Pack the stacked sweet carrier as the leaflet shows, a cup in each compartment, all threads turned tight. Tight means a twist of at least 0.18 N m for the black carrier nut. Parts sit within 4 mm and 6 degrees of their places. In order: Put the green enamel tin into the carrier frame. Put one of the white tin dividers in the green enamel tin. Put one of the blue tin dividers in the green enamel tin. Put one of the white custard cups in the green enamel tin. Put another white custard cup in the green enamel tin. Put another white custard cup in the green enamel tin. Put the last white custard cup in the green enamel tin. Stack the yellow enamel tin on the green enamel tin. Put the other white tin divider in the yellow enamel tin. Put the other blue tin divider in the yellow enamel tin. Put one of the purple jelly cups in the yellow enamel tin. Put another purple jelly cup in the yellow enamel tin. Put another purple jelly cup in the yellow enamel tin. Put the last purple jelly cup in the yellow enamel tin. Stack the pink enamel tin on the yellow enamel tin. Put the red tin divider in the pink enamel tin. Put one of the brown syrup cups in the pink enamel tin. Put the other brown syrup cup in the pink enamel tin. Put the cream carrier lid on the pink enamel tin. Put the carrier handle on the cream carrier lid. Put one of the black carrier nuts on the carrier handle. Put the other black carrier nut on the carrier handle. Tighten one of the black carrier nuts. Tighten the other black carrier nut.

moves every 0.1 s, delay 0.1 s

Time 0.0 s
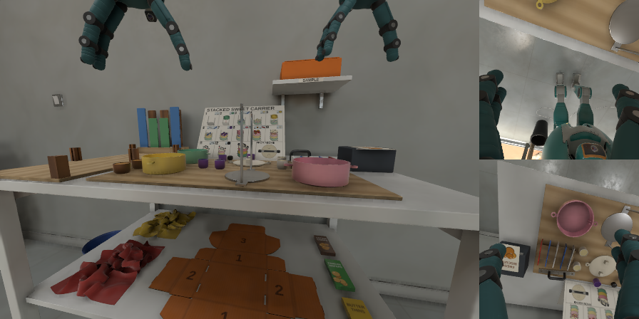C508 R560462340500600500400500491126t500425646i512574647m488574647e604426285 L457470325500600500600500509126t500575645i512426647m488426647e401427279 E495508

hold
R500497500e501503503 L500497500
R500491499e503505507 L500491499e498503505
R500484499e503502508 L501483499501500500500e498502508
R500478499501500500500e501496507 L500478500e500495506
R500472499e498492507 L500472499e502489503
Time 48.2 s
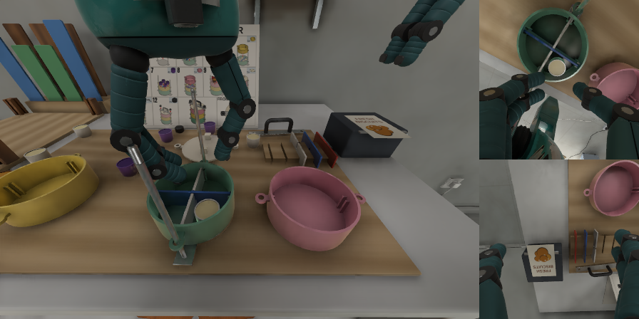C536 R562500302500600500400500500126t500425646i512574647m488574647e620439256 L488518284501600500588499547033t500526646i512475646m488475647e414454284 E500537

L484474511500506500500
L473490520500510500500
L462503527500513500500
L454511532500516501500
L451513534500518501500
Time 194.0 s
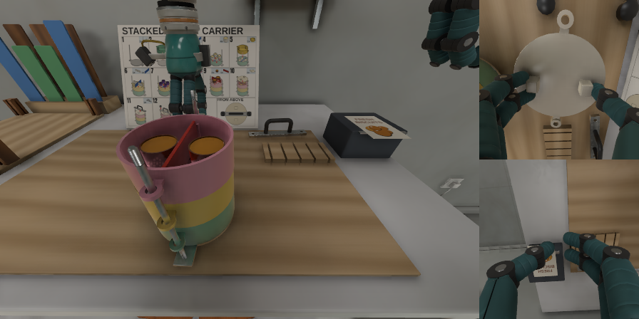C536 R562501302500600500400500503010t500486645i512513646m488514647e620440256 L475528331501600501512499599069t500546645i512456647m488463646e416469285 E500537

L488445481499519500500
L490452479499520501500
L492464477499522501500
L494476474500526500500
L496487470500531500500
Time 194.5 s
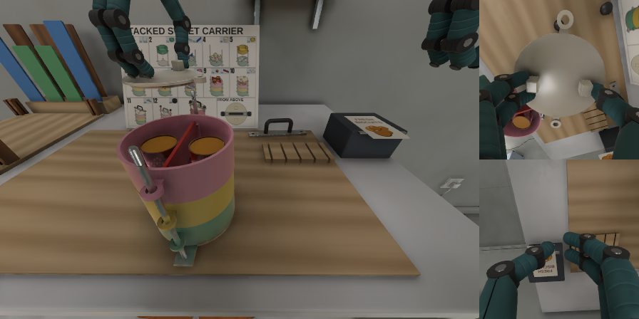C536 R562501302500600500400500503010t500486645i512513646m488514647e620440256 L469502320500600500548500588069t500546645i512456647m488463646e406455281 E500537

L501495468499533500500
L507498467499534500500
L513499467500534500500
L519499468500533500500
L522501471499531500500
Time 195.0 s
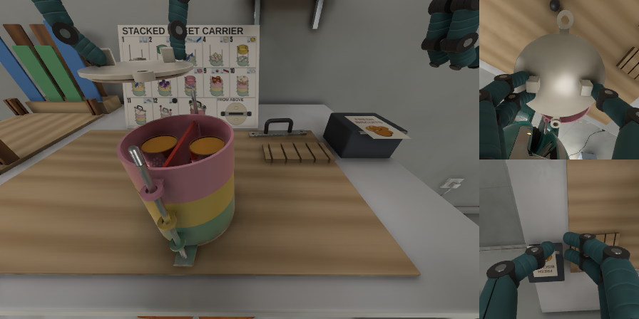C536 R562501302500600500400500503010t500486645i512513646m488514647e620440256 L470498302500600501590500543069t500546645i512456647m488463646e401454278 E500537

L523504476499527500500
L520508482500520500500e513502507
L514512487500514499500
L508510492499508499500
L503505497499503500500
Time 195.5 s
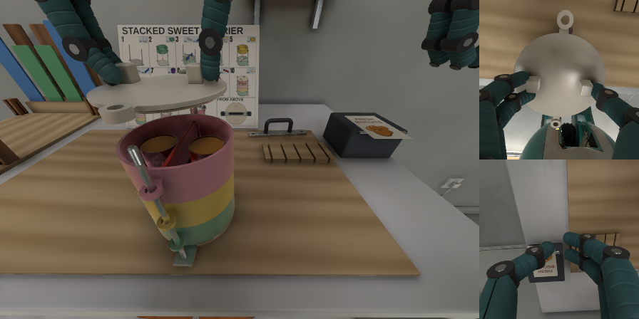C537 R560502301500600500400500503010t500486645i512513646m488514647e618441256 L479503290500600500600500499069t500546645i512456647m488463646e406456281 E500537

hold
hold
L500500500
L500502499501498500500
L500504499502497499500
